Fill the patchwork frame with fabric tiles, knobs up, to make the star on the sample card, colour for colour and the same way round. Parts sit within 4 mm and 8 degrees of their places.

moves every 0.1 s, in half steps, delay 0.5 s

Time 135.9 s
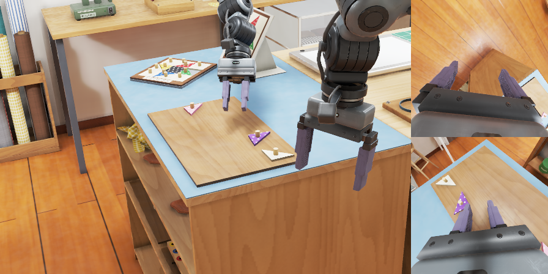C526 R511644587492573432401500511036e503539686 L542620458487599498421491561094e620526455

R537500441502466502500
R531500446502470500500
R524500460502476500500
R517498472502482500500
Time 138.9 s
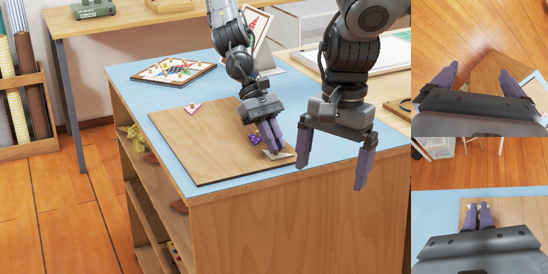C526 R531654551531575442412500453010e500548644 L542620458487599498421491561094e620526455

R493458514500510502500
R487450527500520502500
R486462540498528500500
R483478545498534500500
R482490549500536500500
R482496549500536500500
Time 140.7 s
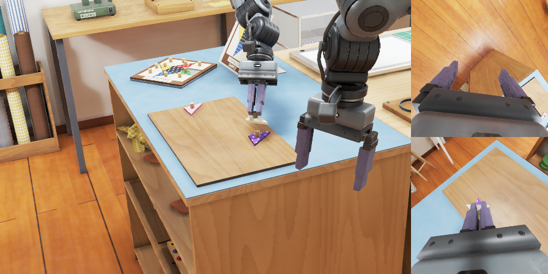C526 R519643583478575437405498531010e508547686 L542620458487599498421491561094e620526455

R480500551498538502500
R480500551498536500500e519512510
R483500553498536500500e516510509
R481500553498536502500
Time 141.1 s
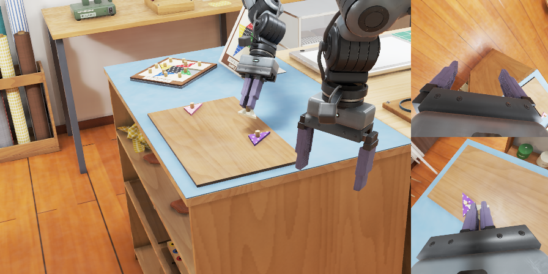C526 R515643594461574445417498556010e515549692 L542620458487599498421491561094e620526455

R483500553498536502500
R483502553500536500500
R481502553500538500500
R480500551498538502500
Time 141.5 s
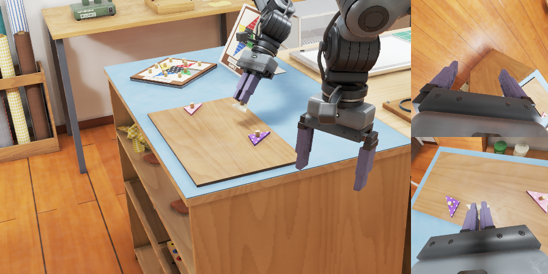C526 R511643606447573457435499576010e519552696 L542620458487599498421491561094e620526454

R484500550498536502500
R485500552498536500500
R483500553498536500500
R483500553498536502500
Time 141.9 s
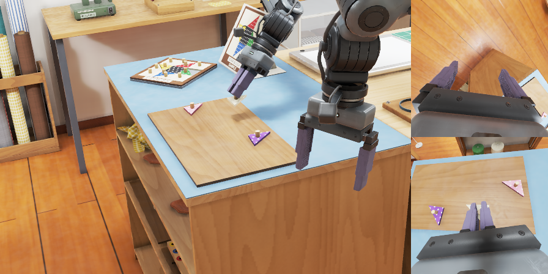C526 R507643618437573472459499591010e524554697 L542620458487599498421491561094e620526455

R485500552498536500500
R485500552498536500500e522508508
R483500555498536500500e529510510
R485500554498536500500e529510510
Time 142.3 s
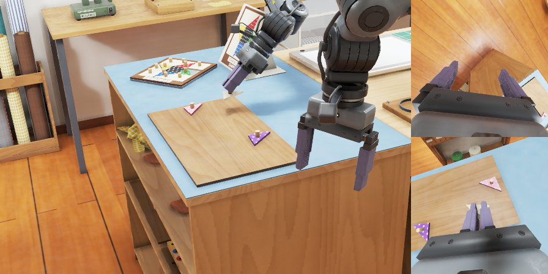C526 R504643630431572490486501599010e527556698 L542620458487599498421491561094e620526455

R485500552498536500500
R485500552498536500500
R483500553498536500500
R485500552498536500500
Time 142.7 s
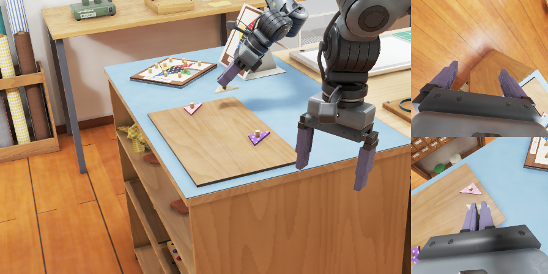C526 R500643641431571508514503599010e532558700 L542619458487599498421491561094e620526455

R487500552498536500500e495492505
R485500552496536501500e492482510
R483500553496536501500e502482520
R487500552496536501500e524490526
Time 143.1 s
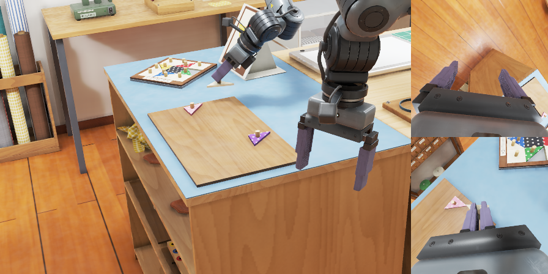C526 R497643653435572525541505591010e535558702 L542619457487599498421491561094e620526455

R488500550496536499500
R488500550496534499500
R487500552498534500500
R487500552498536500500
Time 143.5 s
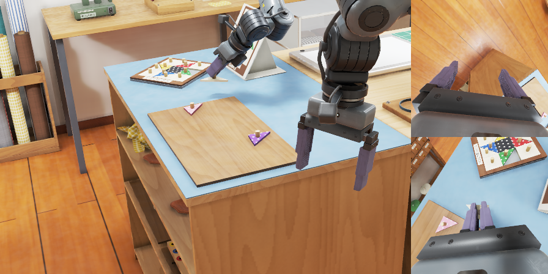C526 R493643665444572541564507576010e534556704 L542619457487599498421491561094e620526455

R484500550496536501500
R487500552496536501500
R487498552496536501500
R484498550496536501500
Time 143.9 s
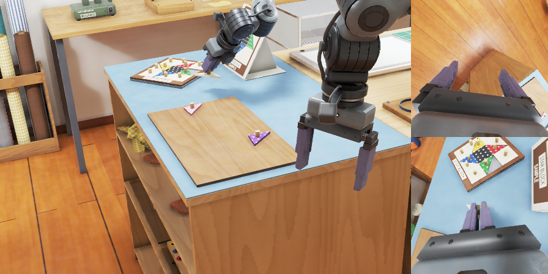C526 R491643677457573553583508556010e545557709 L542620458487599498421491561094e620526455

R484500550498536500500
R486500550498536500500
R486498550496536501500
R486498550496534501500
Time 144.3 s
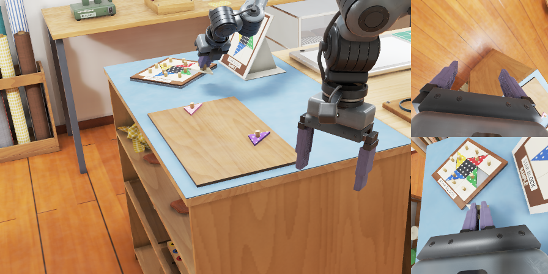C526 R488643688473575561595510530010e556563706 L542620458487599498421491561094e620526455

R486500550496534501500
R486502548496536501500
R489506543498532500500
R489510537498528500500
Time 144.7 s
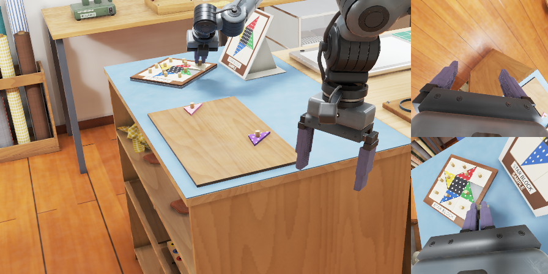C526 R485643700491577564599510502010e558568700 L542619457487599498421491561094e620526455

R494506522498516500500
hold
R500500502500500500500
hold
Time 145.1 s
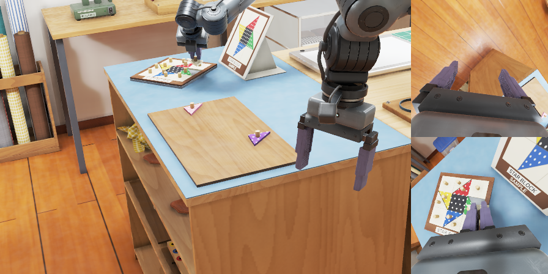C526 R482643711507579561596510475010e555572693 L542620458487599498421491561094e620526455

R500500500
R500502500
R499512506500504500500
R496520511500508500500e484510473
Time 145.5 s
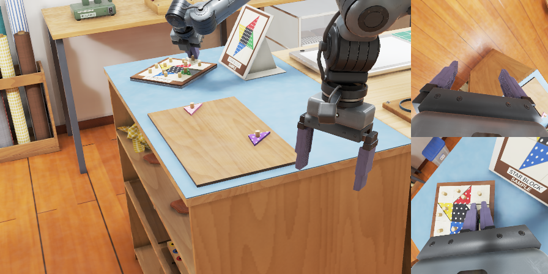C526 R481644714513579559593510466010e553573691 L542620458487599498421491561094e620526455

R497516507500506500500
hold
hold
hold
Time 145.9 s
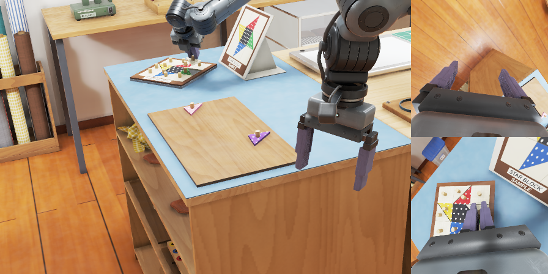C526 R481645715514579559593510465010e553573690 L542620458487599498421491561094e620526455

R500508500
R500516500
R502516498
R500514500
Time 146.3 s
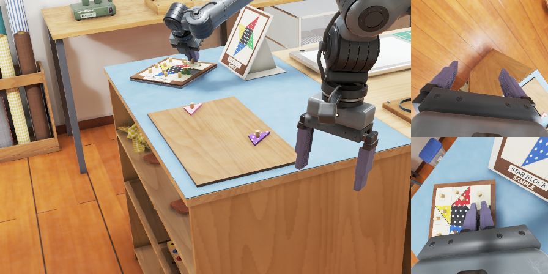C526 R481648716516579559592510462010e551574687 L542620458487599498421491561094e620526455

R500512502
R500510500
R502508500
R504506501
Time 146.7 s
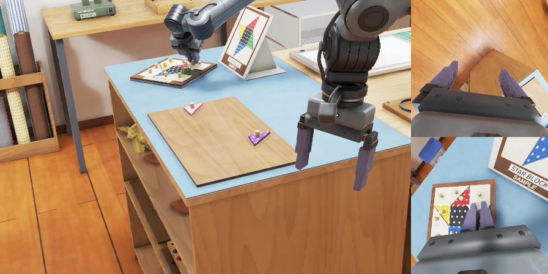C526 R481650716516579559592510462010e551575685 L542620457487599498421491561094e620526455

R502506502500500492500
R498508500503500485500
R497506497503500485500
R498504498503500487500
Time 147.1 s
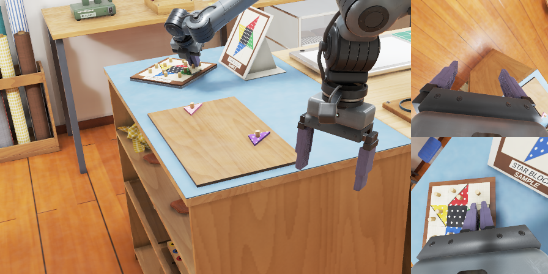C526 R481652716516579559592510462010e550576683 L542620457487599498421491561094e620526455

hold
hold
hold
hold
